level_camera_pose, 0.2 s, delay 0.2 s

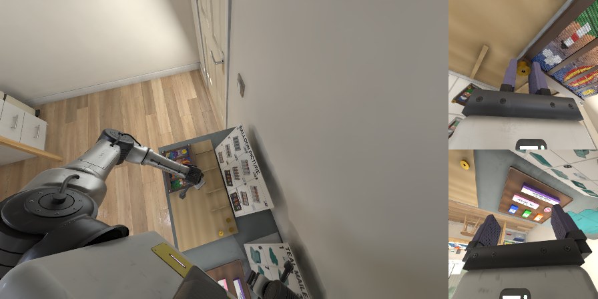R 128 719 -244, -17 98 -13, 79 6 -61, 94. L -149 919 161, 0 100 0, -71 0 70, 24. Base. Camera 1797, 0 93 36, 100 0 0
R532680189483598487579506439094 L463730290500600500429500570024 B500500500

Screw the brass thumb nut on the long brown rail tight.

L463730290500600500429500571038
